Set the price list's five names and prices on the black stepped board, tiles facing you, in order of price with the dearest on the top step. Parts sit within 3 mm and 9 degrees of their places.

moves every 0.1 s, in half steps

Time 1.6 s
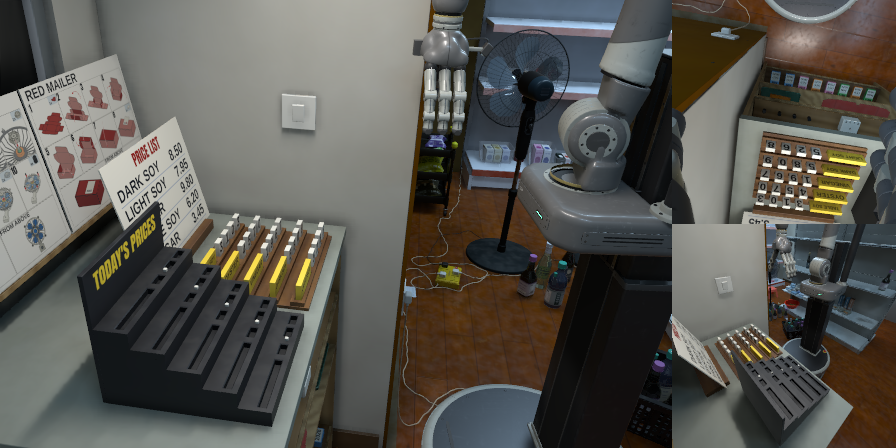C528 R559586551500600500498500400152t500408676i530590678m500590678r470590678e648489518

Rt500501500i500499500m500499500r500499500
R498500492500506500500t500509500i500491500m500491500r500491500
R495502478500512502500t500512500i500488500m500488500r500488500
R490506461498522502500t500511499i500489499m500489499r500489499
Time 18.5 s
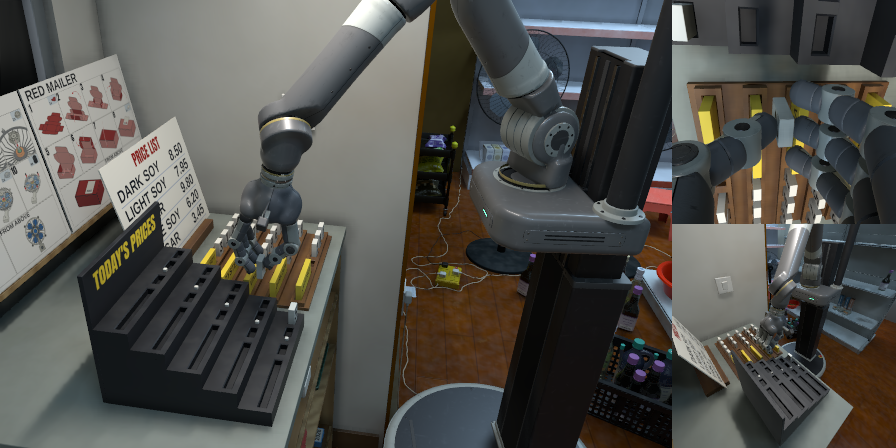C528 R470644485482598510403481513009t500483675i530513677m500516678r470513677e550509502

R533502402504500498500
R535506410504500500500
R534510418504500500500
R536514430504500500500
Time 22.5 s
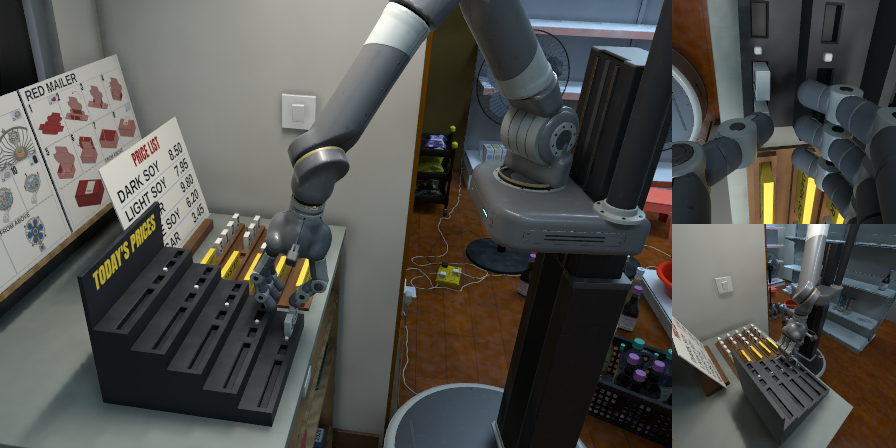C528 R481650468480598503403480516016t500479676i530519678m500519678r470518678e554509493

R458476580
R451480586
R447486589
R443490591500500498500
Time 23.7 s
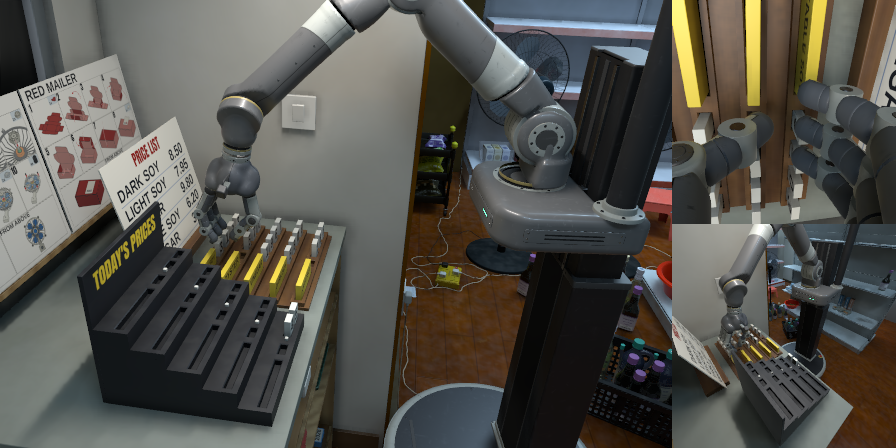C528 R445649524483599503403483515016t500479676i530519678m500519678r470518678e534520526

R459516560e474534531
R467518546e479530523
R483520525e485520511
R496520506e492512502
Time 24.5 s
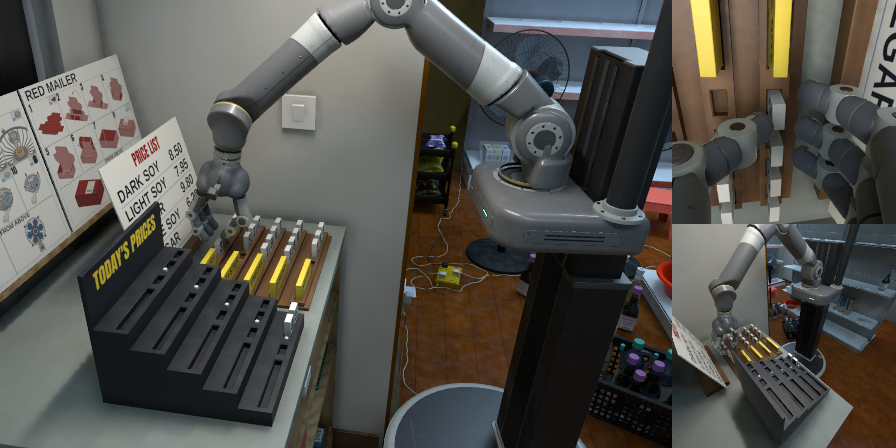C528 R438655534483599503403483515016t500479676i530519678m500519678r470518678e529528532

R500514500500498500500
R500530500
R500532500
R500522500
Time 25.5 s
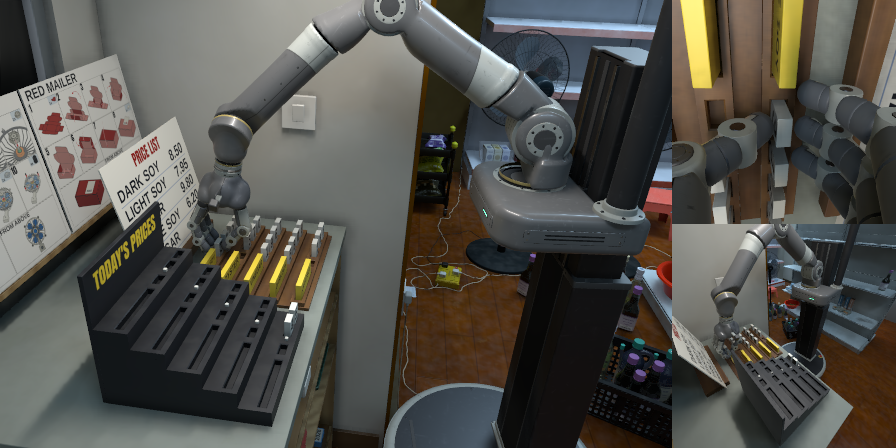C528 R438661533483599503403483514015t500480676i530518678m500518678r470518678e527531532

Rt500501500i500499499m500499499r500499500
Rt500503499i500498499m500498499r500499500
hold
hold
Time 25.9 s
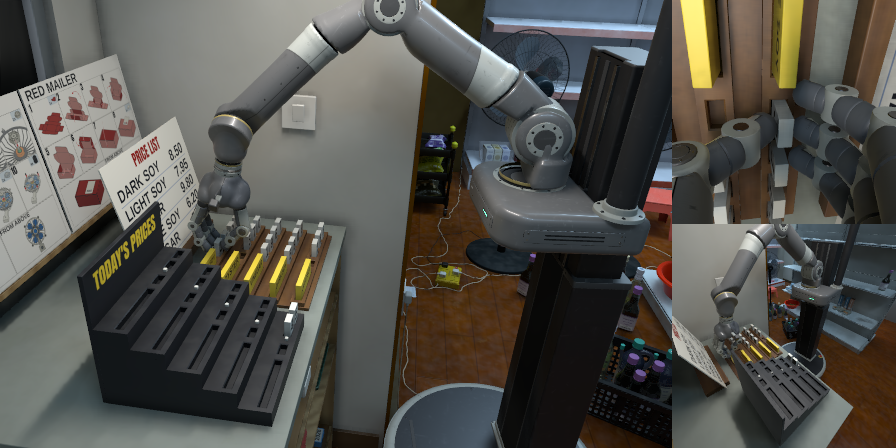C528 R438661534483599503403483514010t500482675i530515677m500516678r470516678e527531532

R500496500
R500490500
R500478500
R500468500
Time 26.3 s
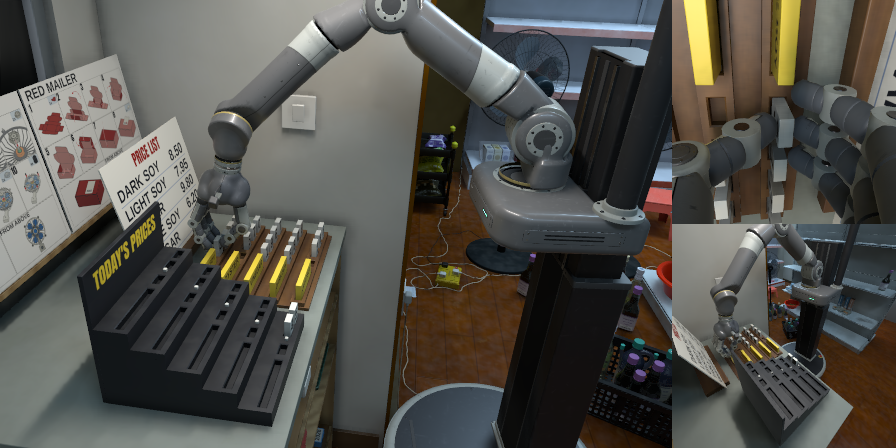C528 R438659533483599503403483514010t500483675i530514677m500516678r470515678e528530532

R507464490
R517466473
R527468453
R535472438502500500500
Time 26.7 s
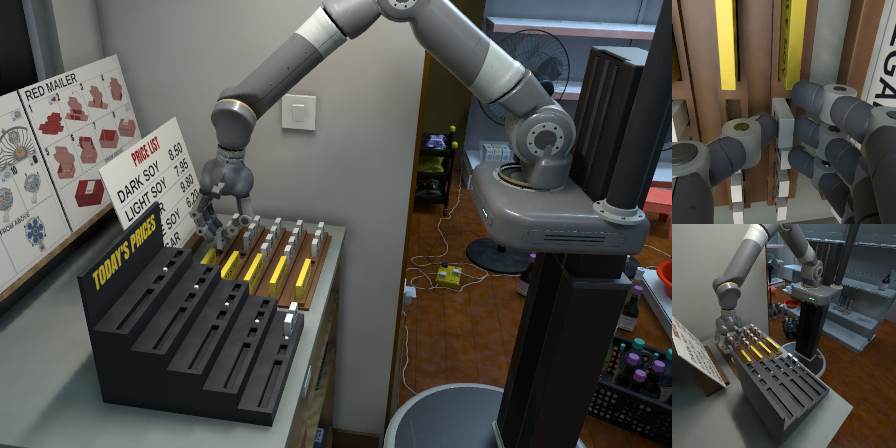C528 R442651528483598503403483514010t500483675i530514677m500516678r470515678e532523529

R542478426
R546480418504500500500
R549482412
R551486407504500498500
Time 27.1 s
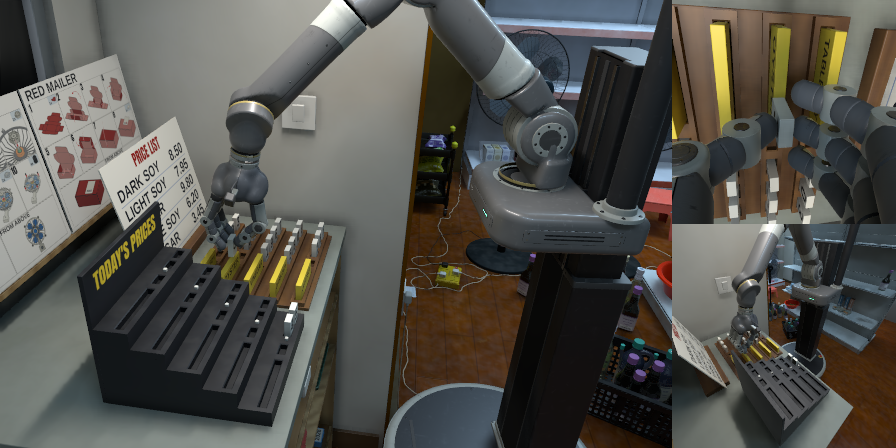C528 R452647510482598505403481514010t500483675i530514677m500516678r470515678e539515518

R551490405506500498500
R549492402
R547494402504502500500
R547496402506502500500
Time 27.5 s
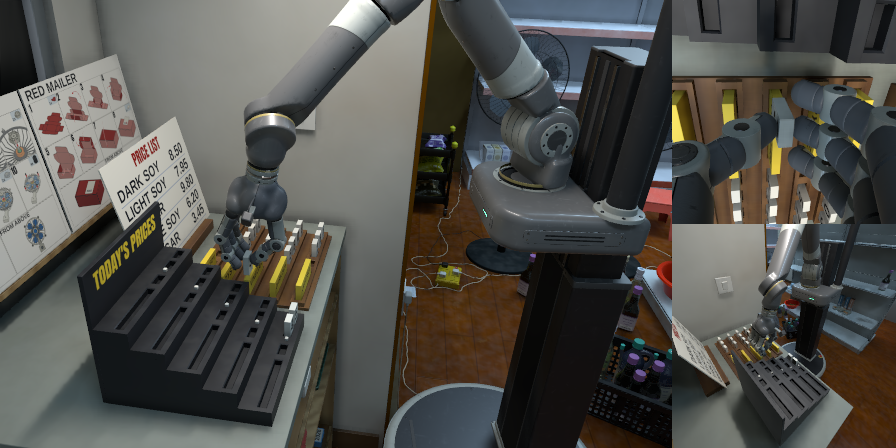C528 R463645488482598508403481514010t500483675i530514677m500516678r470515678e546511504

R547498402506500498500
R545500402504500498500
R541504404504500500500
R539508408504500500500m500497499
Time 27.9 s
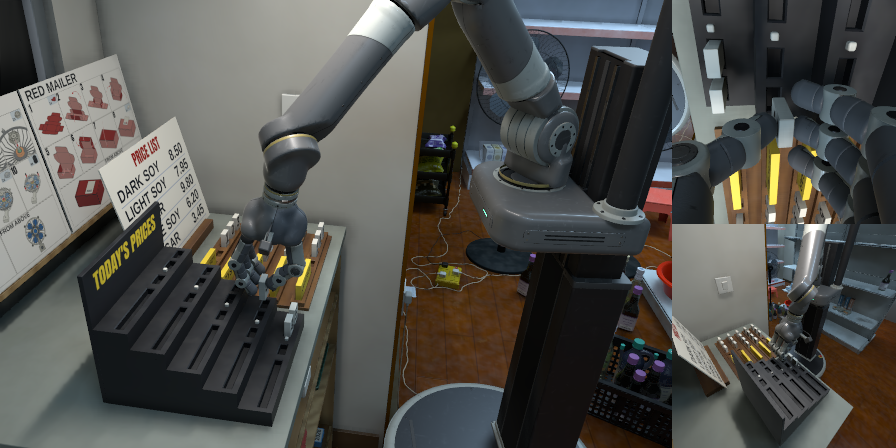C528 R472645469482598512403481514010t500483675i530514677m500516678r470515678e551511491

R537512412
R534516422502500500500
R530520433502500500500
R525522447
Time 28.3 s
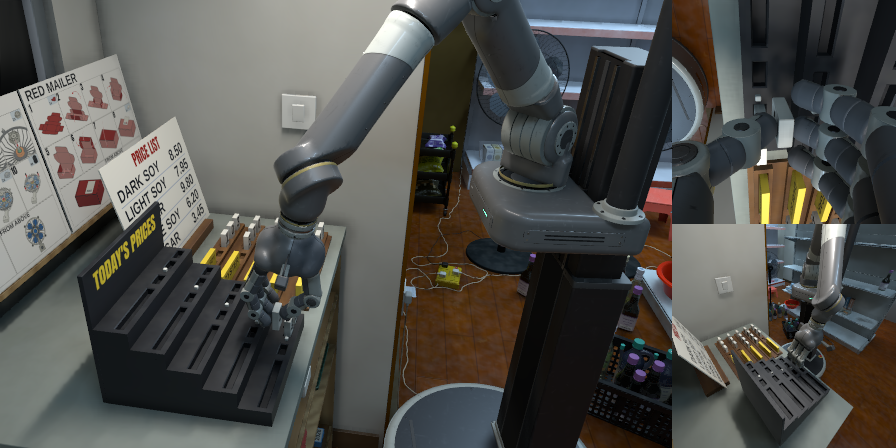C528 R481648449482597514403480513009t500483675i530514677m500515678r470515678e553515481

R516524467
R507524486
R502520500
R500508502
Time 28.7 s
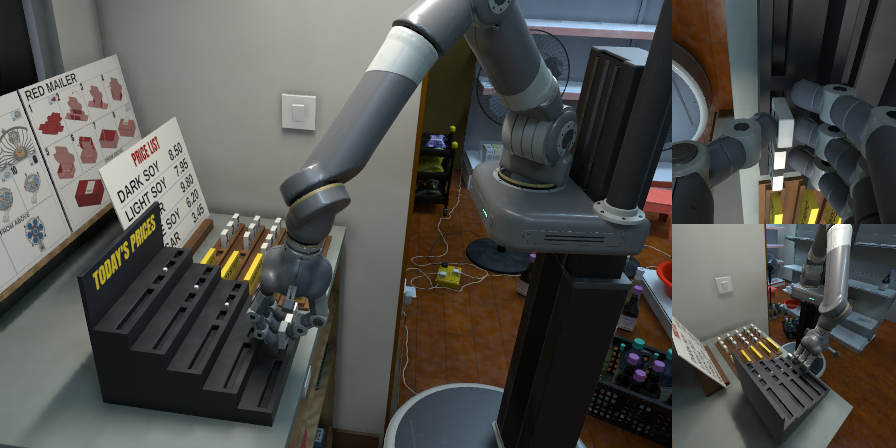C528 R483653445482597515403480513009t500483675i530514677m500515678r470515678e552518477

hold
hold
hold
R498508500502500500500
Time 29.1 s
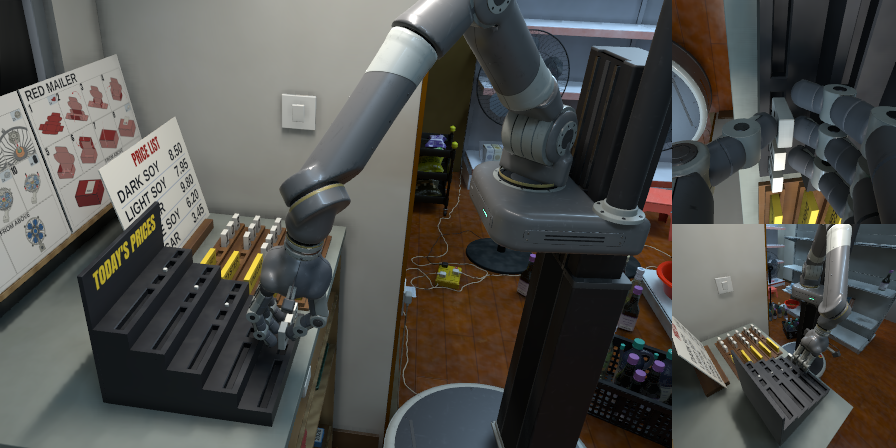C528 R483654445482597514403480513009t500483675i530514677m500515678r470515678e552518477

R498516500
R500516498
R502510498498498500500
R502512506486498501500
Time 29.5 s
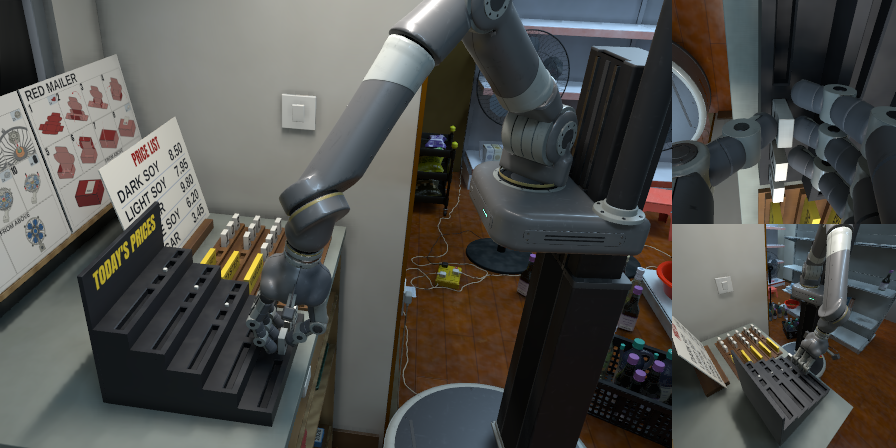C528 R483657444482597513403480513009t500483675i530514677m500515678r470515678e551520476

R499516514476500505500
R499510512482500503500
R502502504
Rt500501500
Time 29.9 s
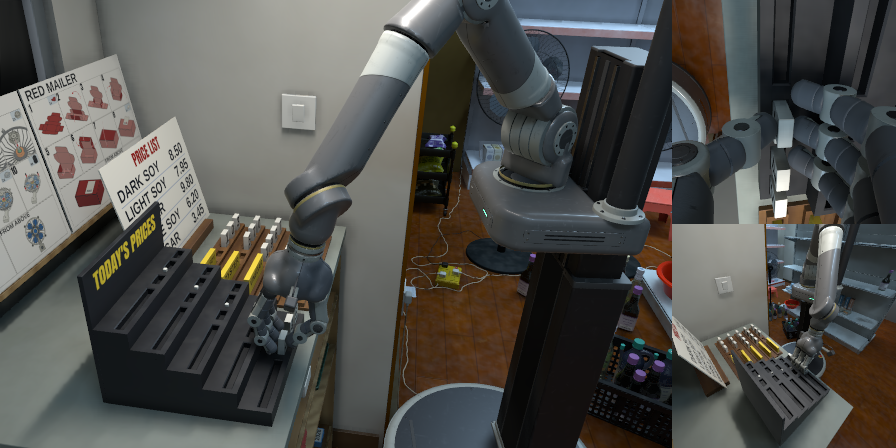C528 R483659446480598503403480515009t500483675i530514677m500515678r470515678e550517482

hold
Rm500498500
Rt500501500m500499500
Rt500499500i500501500m500501500r500501500
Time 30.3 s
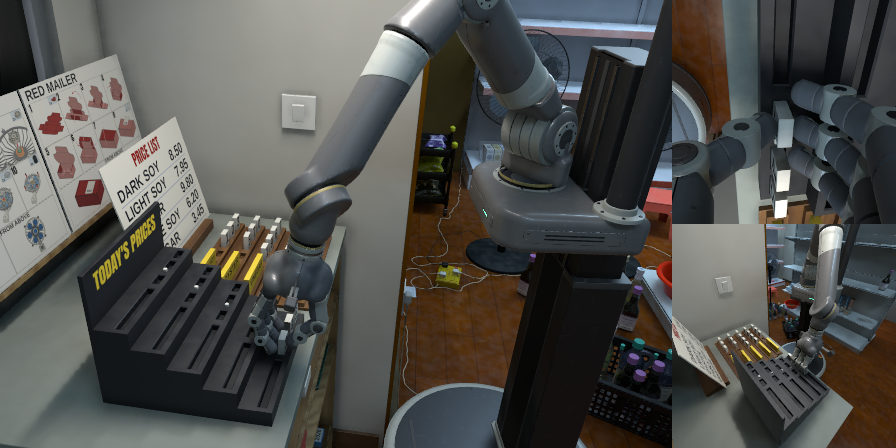C528 R483659446481598503403480515010t500482676i530514677m500516678r470515678e550517482

Rt500498500i500503500m500502500r500503500
Rm500502500
hold
R500498500t500499500i500502500m500502500
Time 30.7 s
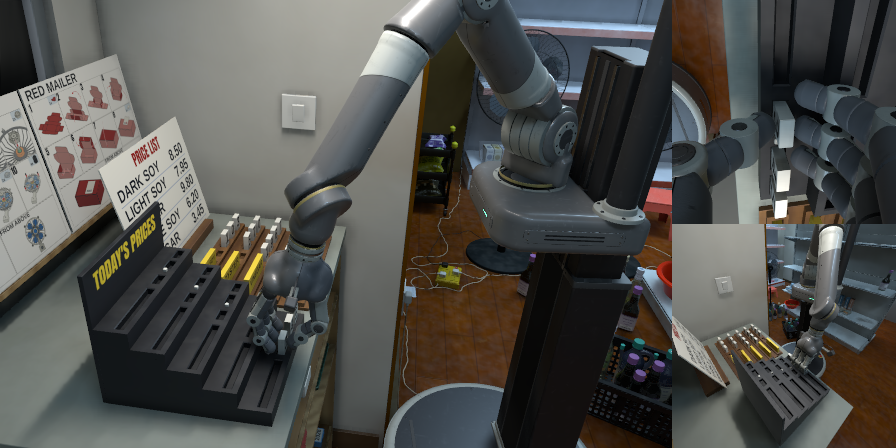C528 R483659446481598503403480515014t500481676i530517677m500518678r470518678e550517482

R500490500t500499500r500501500
R500478504t500499500i500502501
R499470522t500499500
R496468544t500499500
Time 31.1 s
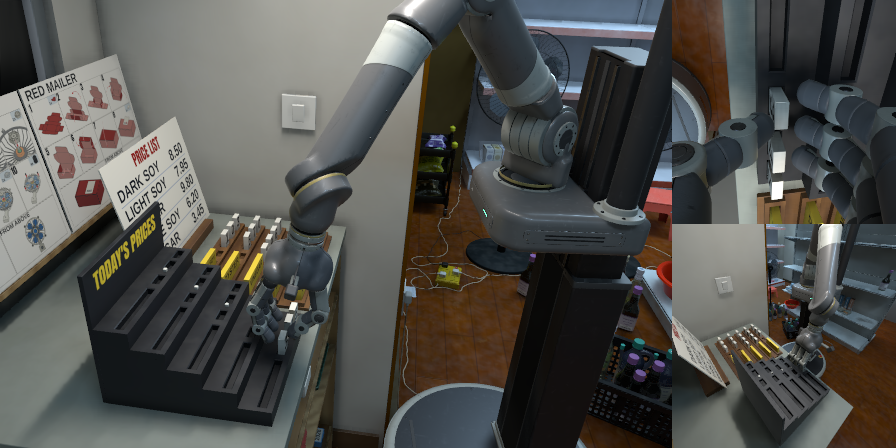C528 R482654449480598503403480515016t500480676i530519678m500519678r470519678e551515484

R487468563
R482472577
R475478587
R471482595500500498500
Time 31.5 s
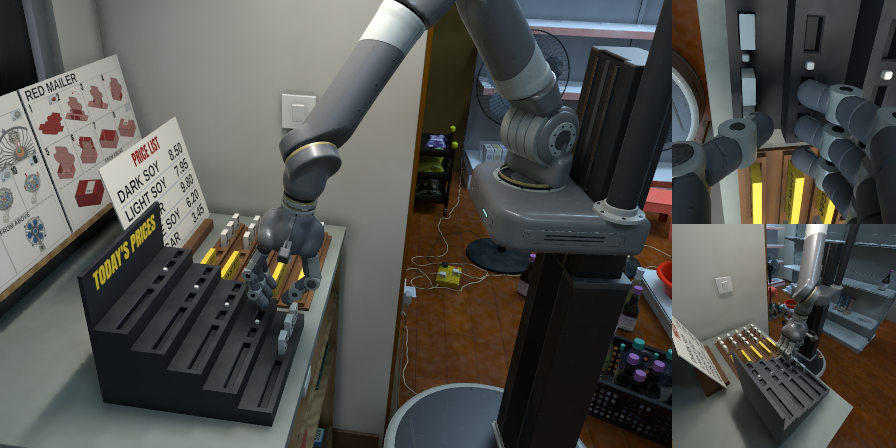C528 R478648467480598503403480515016t500479676i530519678m500519678r470519678e552509494

R469488600
R467494600500502498500
R463500598
R461506594500500498500
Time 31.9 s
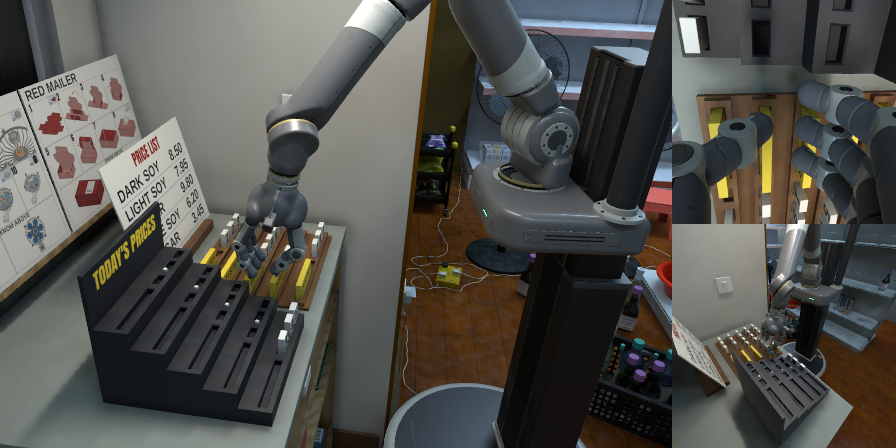C528 R470647489482598503403482515016t500479676i530519678m500519678r470519678e549508506

R463512586
R466514576e473516547
R471518563500500500500e474516539
R477520549
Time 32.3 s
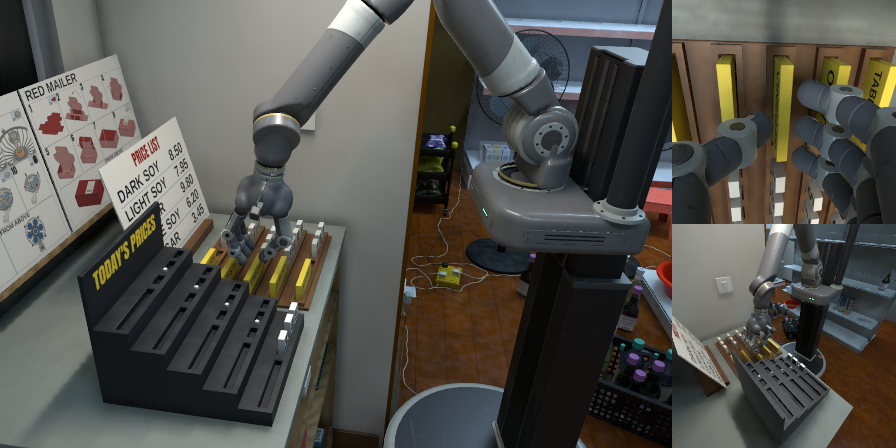C528 R463651505483598503403483515016t500479676i530519678m500519678r470519678e543512516

R487522525
R498520506
R500512500
hold
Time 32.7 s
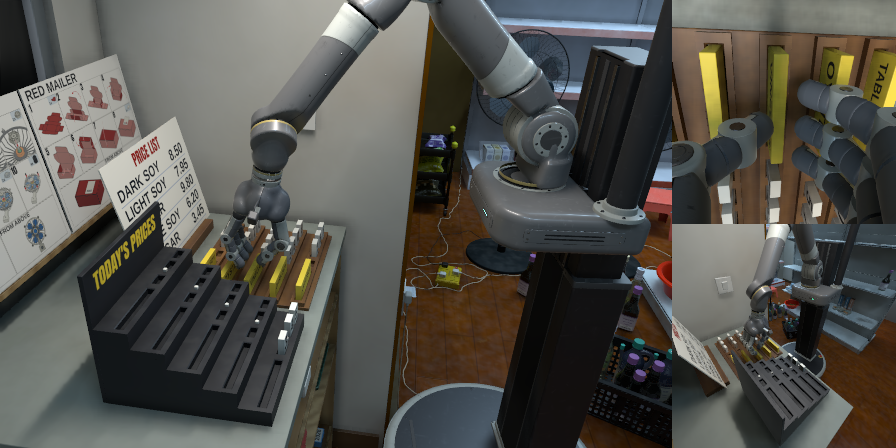C528 R462655507483598503403482515016t500479676i530519678m500519678r470519678e540514518

hold
hold
R502516498
R500530500
R500532500
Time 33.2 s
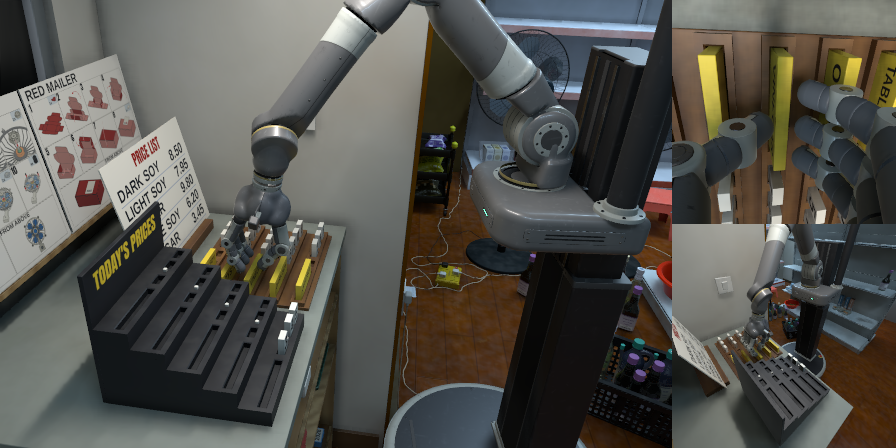C528 R462657507483598503403483515016t500479676i530519678m500519678r470519678e538516517

R500524500
R502512500
hold
hold
Rt500504500i500495500m500495500r500497500
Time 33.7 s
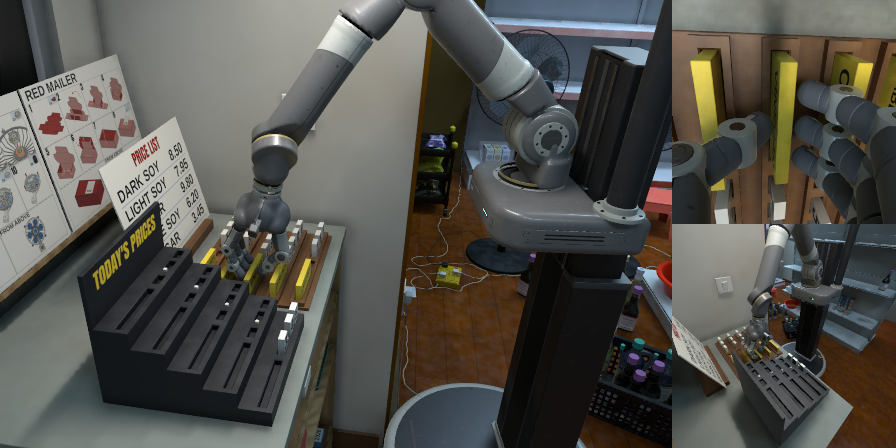C528 R462661507483598503403482515016t500479676i530519678m500519678r470519678e537518517

Rr500496500
Rt500504500r500496500
Rt500503499i500498499m500499499r500499500
Rt500503499m500499499
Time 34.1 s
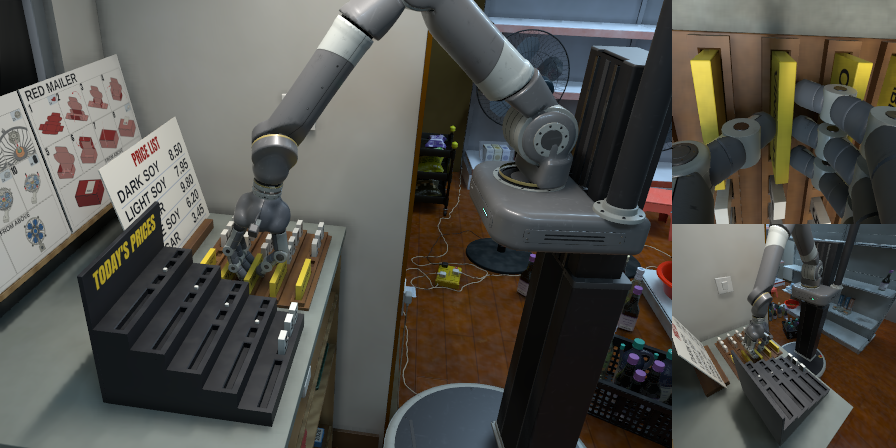C528 R462661507483598503403482515010t500482676i530515678m500515678r470516678e537518517

R500494500t500505498i500498499m500498499r500498499
R500484500
R500472500t500504499
R502464498
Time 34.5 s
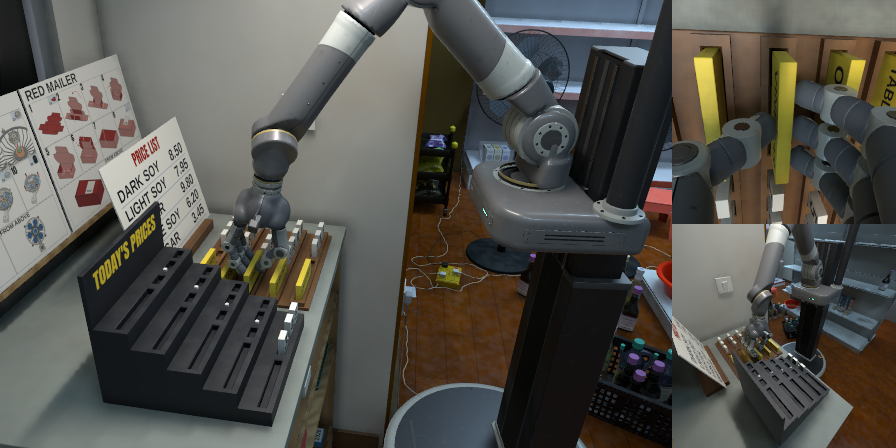C528 R462658507482598503403482515009t500483676i530515678m500515678r470516678e539516517

R509462482
R518462465
R527466445
R528468433502500500500
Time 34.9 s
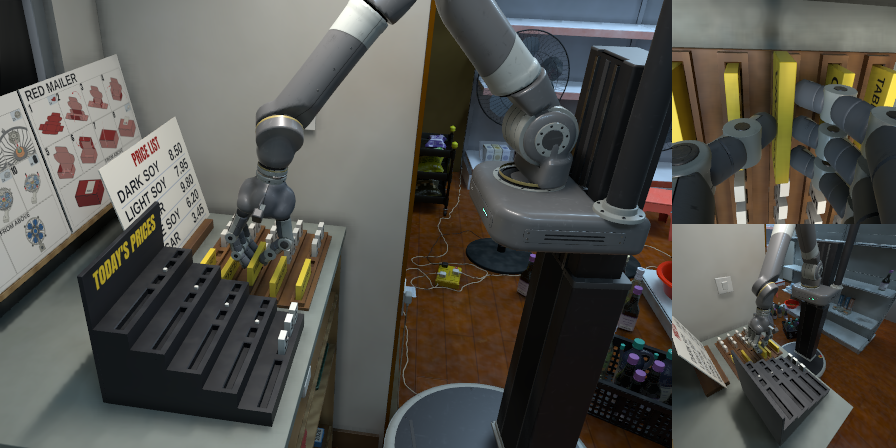C528 R466650499482598503403482515009t500483676i530515678m500515678r470516678e545511514

R528472421
R527476411504500498500
R523480403
R522484395502500500500
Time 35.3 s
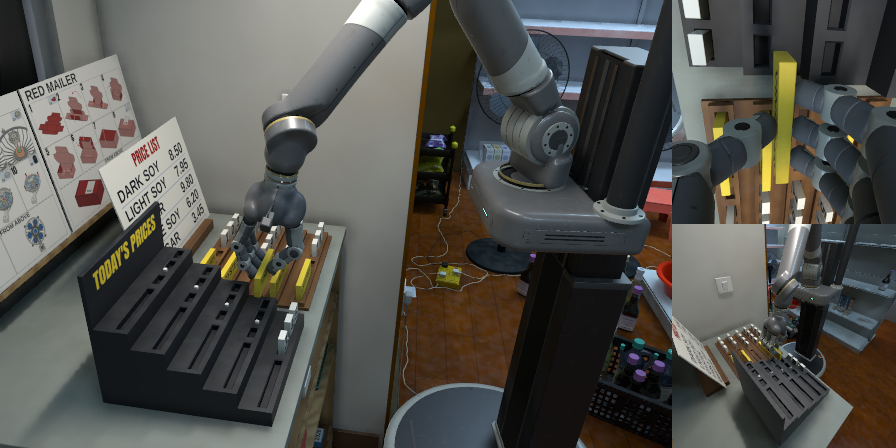C528 R471644480483598505403482515009t500483676i530515678m500515678r470516678e550508503

R518488395504500500500
R516490393504500500500
R516496393
R514500393502500502500
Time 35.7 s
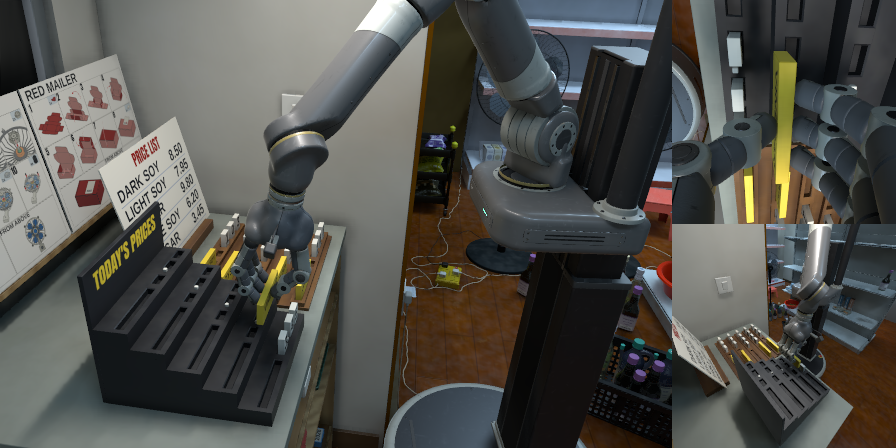C528 R475642456482598507403481514009t500483676i530515678m500515678r470516678e552511491

R514504397
R511508402502500500500
R511516412502500500500
R510524424e490536457
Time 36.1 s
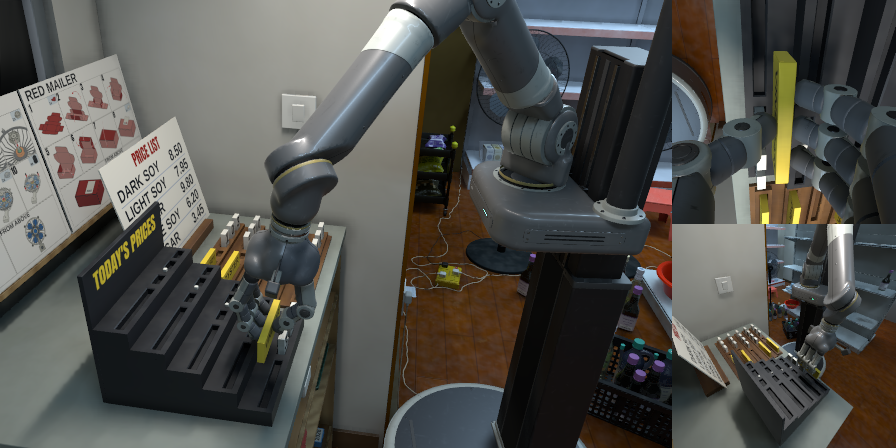C528 R478644434482598510403481514009t500483676i530515678m500515678r470516678e552517478

R509532440e488534465
R506536458e490530469
R503532478500500502500e491522479
R502524494
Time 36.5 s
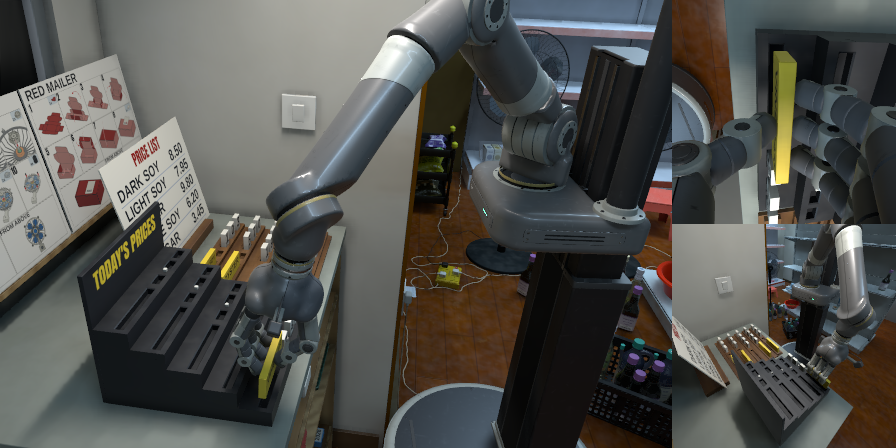C528 R480652424482598510403480514009t500483676i530515678m500515678r470516678e549524471

R500512502
hold
hold
hold
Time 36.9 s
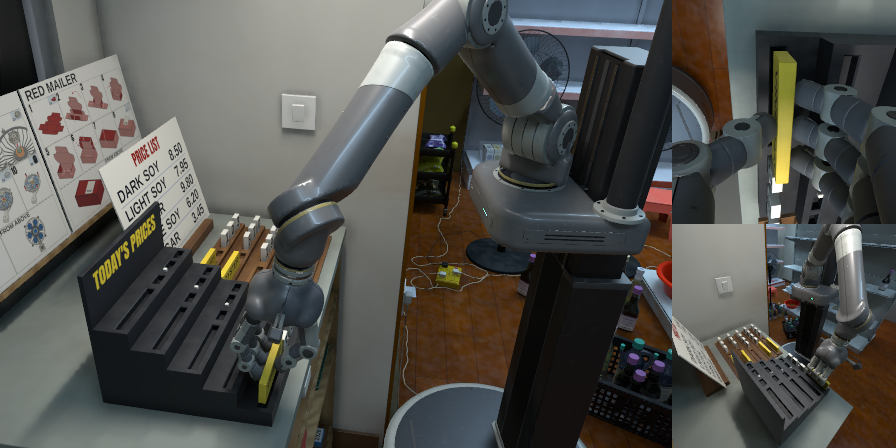C528 R479653424481598510403480514009t500483676i530515678m500515678r470516678e549525471

R502508500
R502516500500502500500
R502516498
R500510496
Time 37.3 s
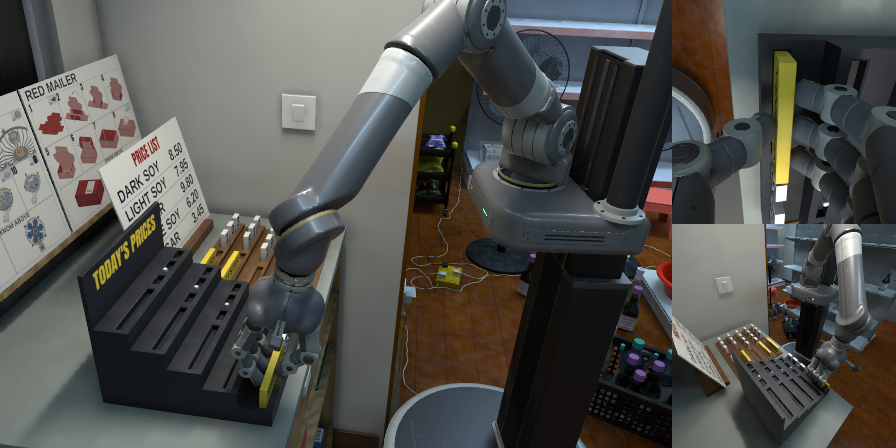C528 R480656424481598510403480515009t500483676i530515678m500515678r470515678e549526470

R500512504494498500500
R500516508486498501500
R500512508
R500502502496500502500
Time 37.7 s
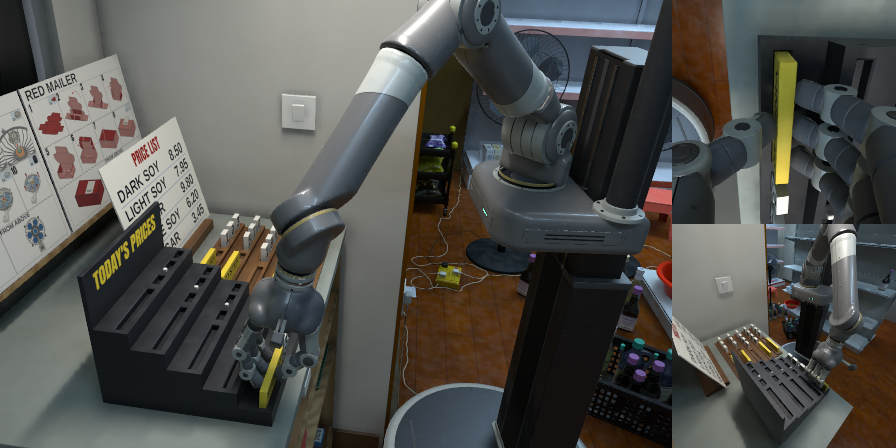C528 R480659425481598504403480515009t500483676i530515678m500515678r470515678e547525473

hold
hold
Ri500499500
Rt500501500m500499500r500499500
Rt500499500i500501500m500501500r500501500
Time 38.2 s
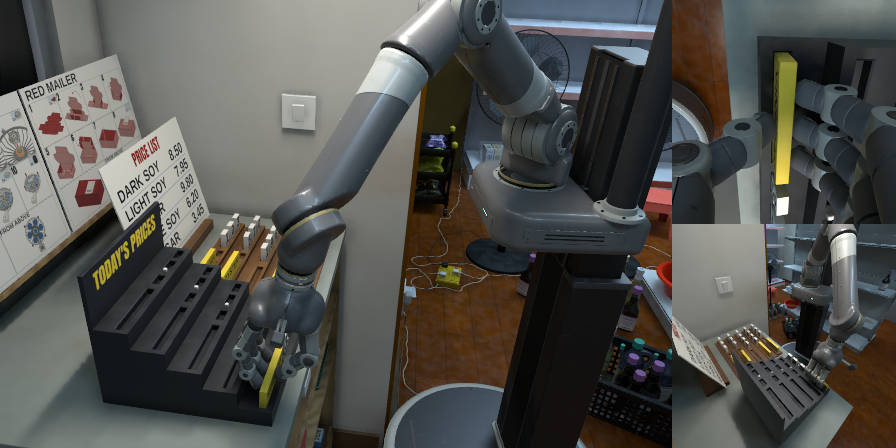C528 R480659425480598504403480516009t500483676i530515678m500515678r470516678e547525473

Rt500498500i500502500m500502500r500502500
Rt500497500i500503500m500503500r500503500
hold
Rt500498500i500502500
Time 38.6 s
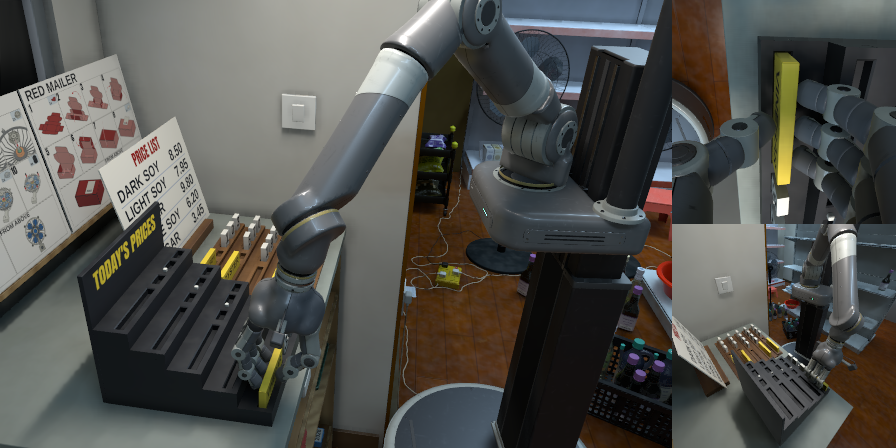C528 R480659425480598504403480516014t500480676i530518678m500518678r470518678e547525473

hold
Rt500499500
R500490500
R500478504
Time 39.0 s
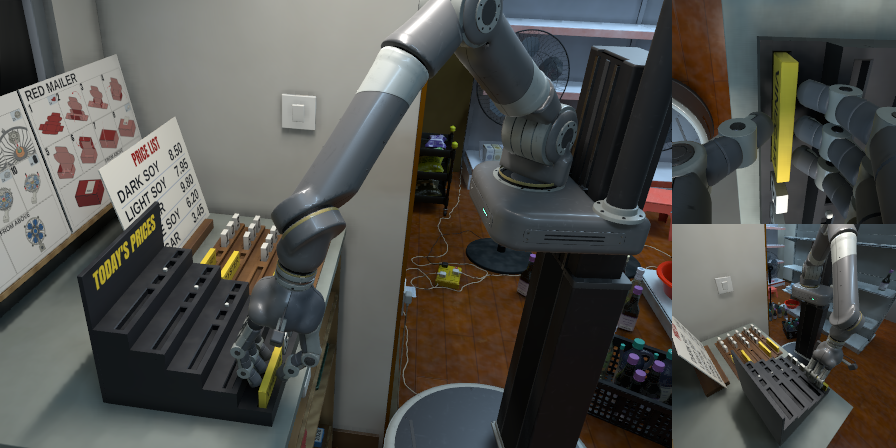C528 R480658425480598504403480516016t500479676i530519678m500518678r470519678e548525473

R503474522
R504478544
R503480562
R504480576500500498500
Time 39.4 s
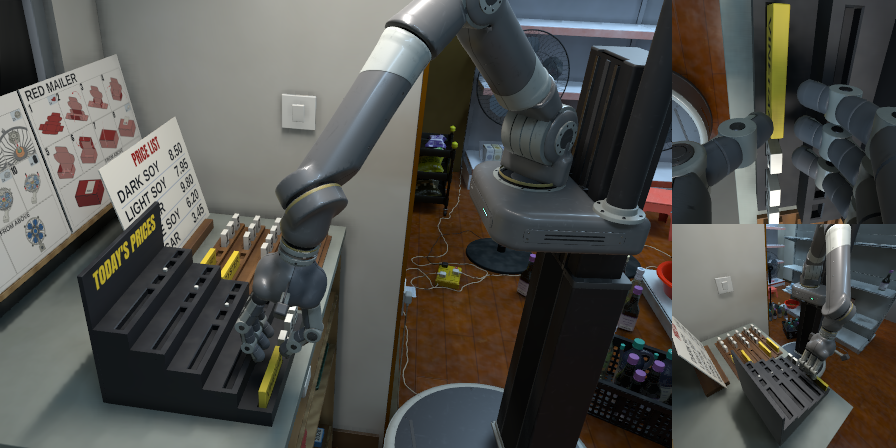C528 R480653434480598504403480516016t500479676i530519678m500518678r470519678e550519479

R503482588
R503486598
R502490604
R502490606
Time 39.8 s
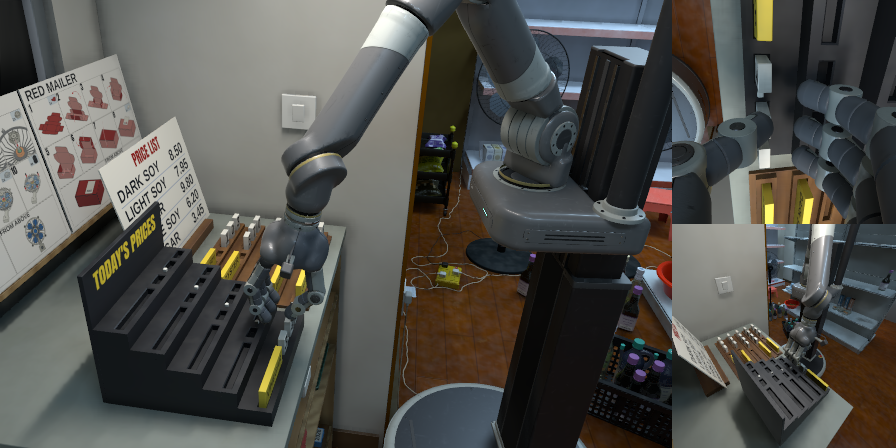C528 R481650455481598503403480516016t500479676i530519678m500518678r470519678e552511490

R502492608500500498500
R502494608
R502496608
R502496608
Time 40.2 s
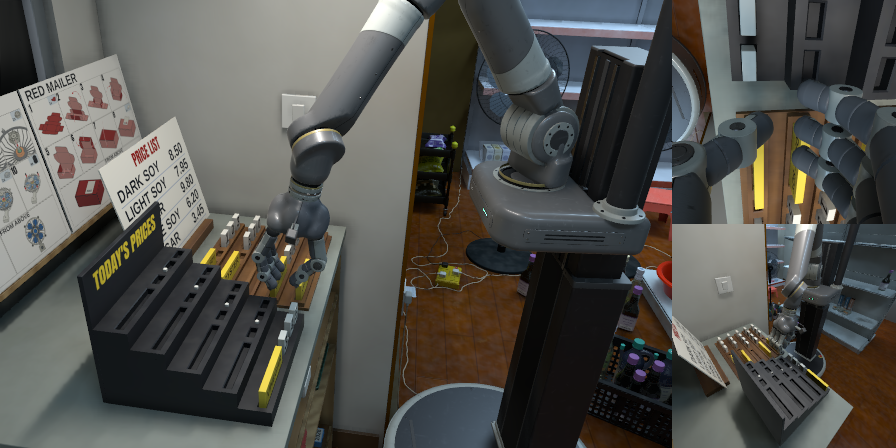C528 R481648482481598503403481515016t500479676i530519678m500518678r470519678e553506503

R502496608500500498500
R500498608
R500500608
R502502608
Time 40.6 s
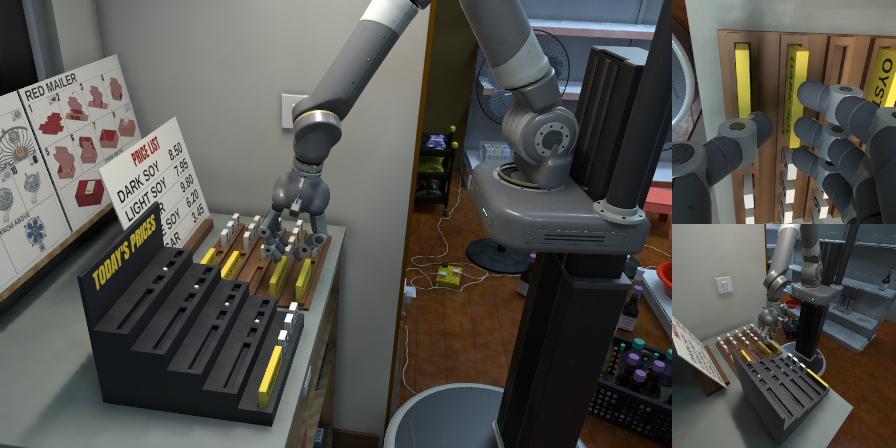C528 R482648506482598503403482515016t500479676i530519678m500518678r470519678e555503516

R502502608500500498500
R502504608
R500504604
R503506598
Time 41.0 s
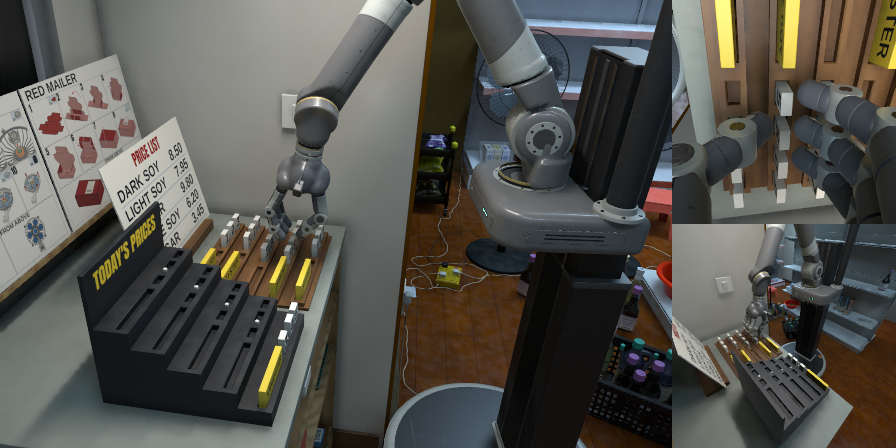C528 R482649530483598502403483515016t500479676i530519678m500518678r470519678e555503528

R503508592
R502510582
R500512566
R501514550
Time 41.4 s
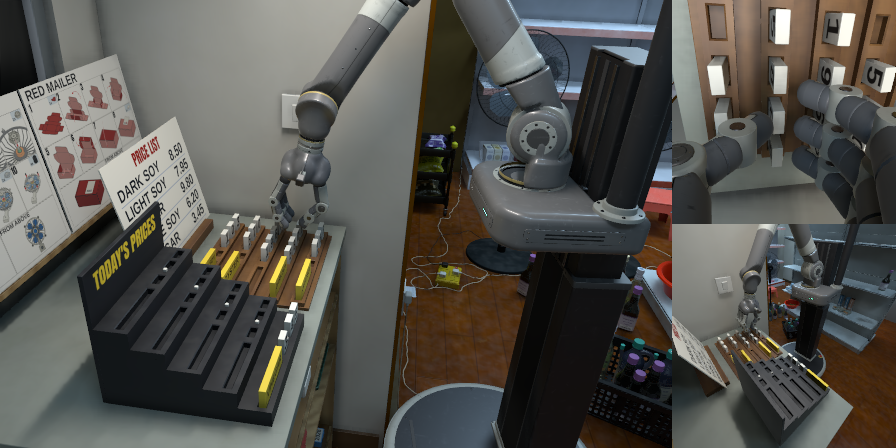C528 R482651545483599502403483515016t500479676i530519678m500518678r470519678e555505538

R501518528
R500518508
R500512500
hold
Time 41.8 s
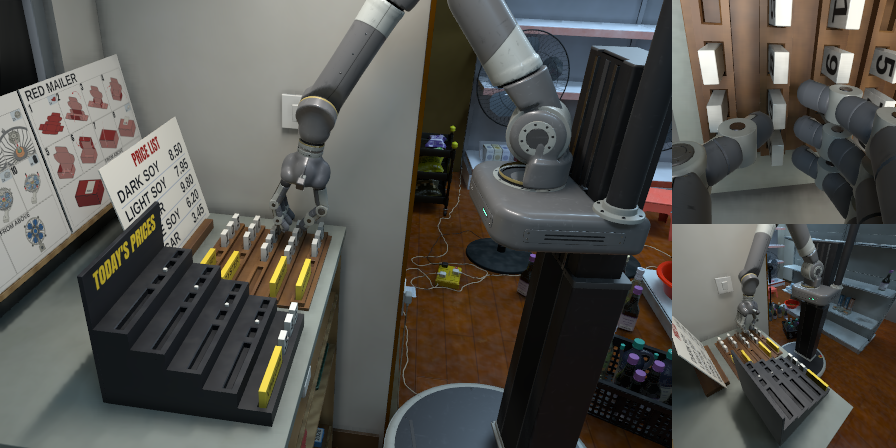C528 R482655549483599503403483515016t500479676i530519678m500518678r470519678e552507541

hold
R500516500500498500500
R500532500
R500532500
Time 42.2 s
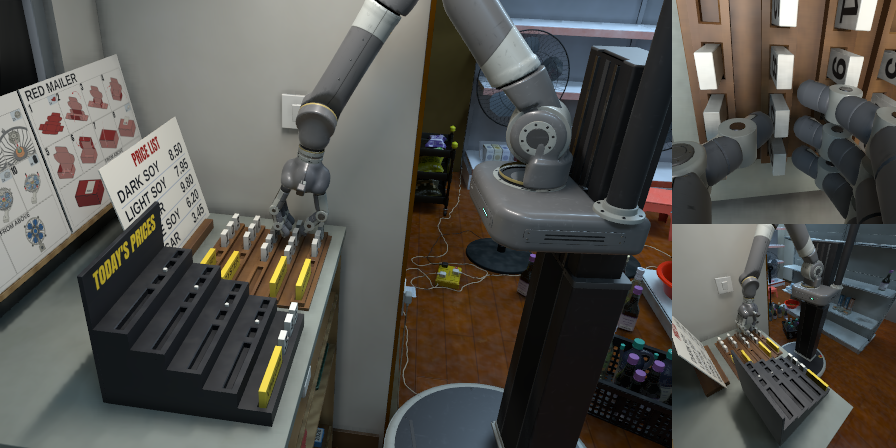C528 R482659549483599502403483515016t500479676i530519678m500518678r470519678e550509541

R500522500
R500512500
R500504500
hold
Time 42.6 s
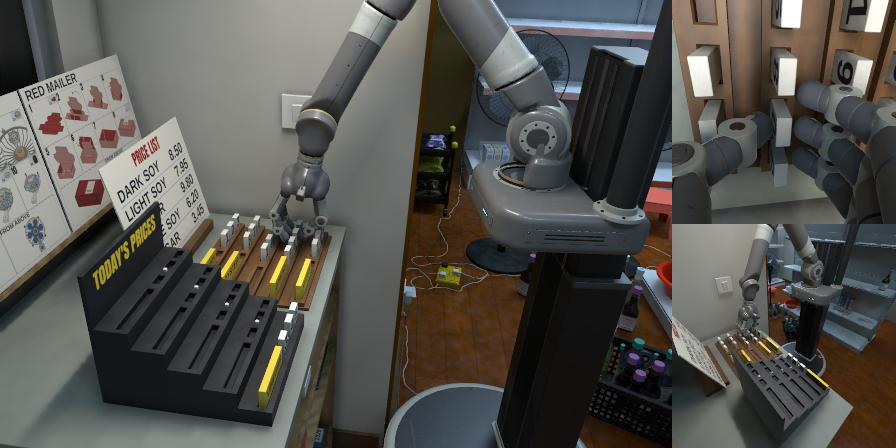C528 R482661549483599502403483515016t500479676i530519678m500518678r470519678e548510541

hold
Rt500505500i500495500m500496500r500496500
hold
Rt500502500i500499500m500499500r500499500
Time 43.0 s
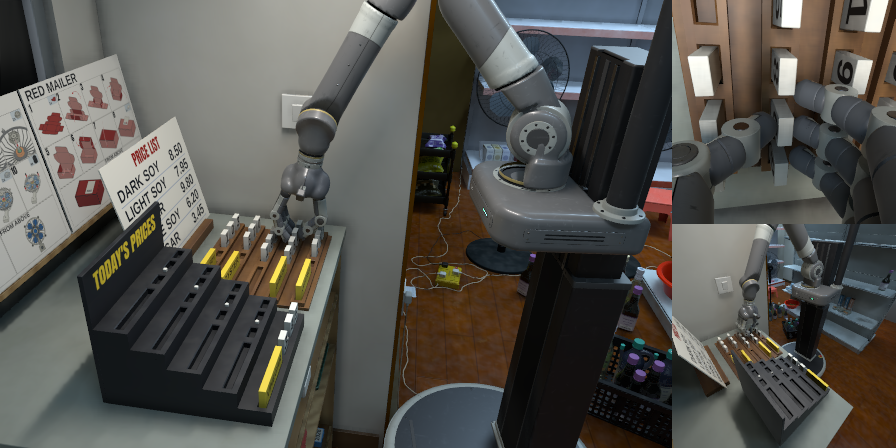C528 R482661549483599502403483515010t500482676i530515678m500516678r470516678e548510541

Rt500504498i500498499m500498499r500499499
R500496500
R500490500t500503499m500497499r500499500
R500480500e516490505
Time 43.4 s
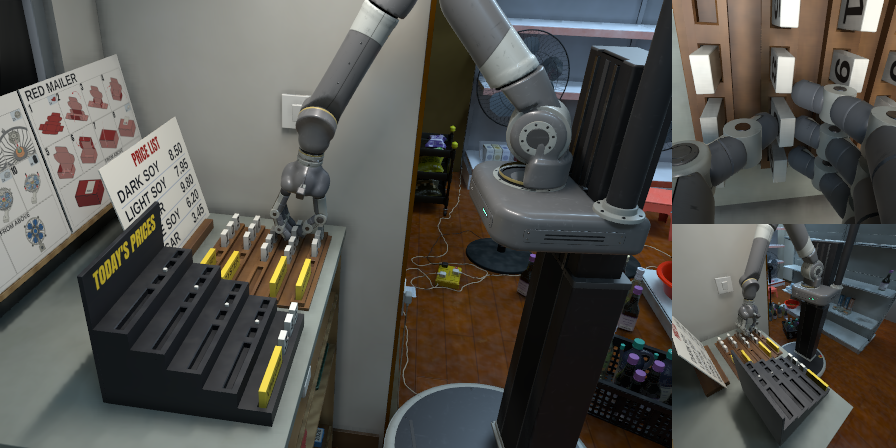C528 R482660549483598503403483514009t500483675i530514678m500516678r470515677e549510541

R500468500
R500458494
R499452482
R496454464502500500500
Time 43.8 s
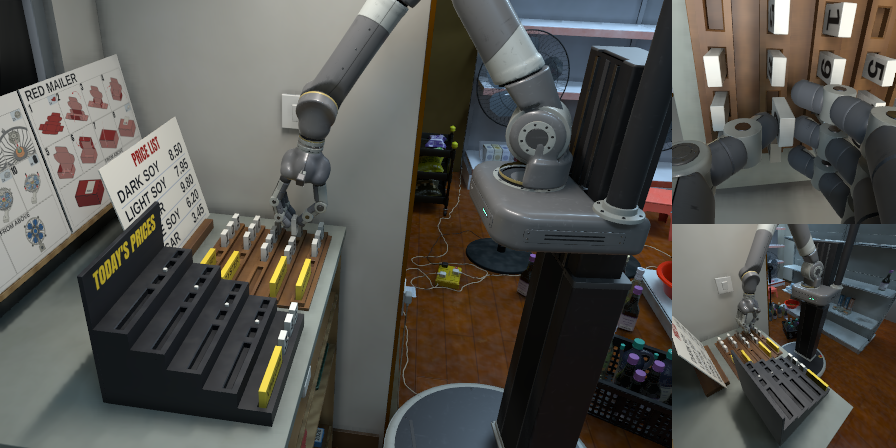C528 R482651547483598503403482515009t500483676i530514678m500516678r470515678e555505540

R493460446
R492466431504500498500
R490472419504500500500
R489478409504500500500
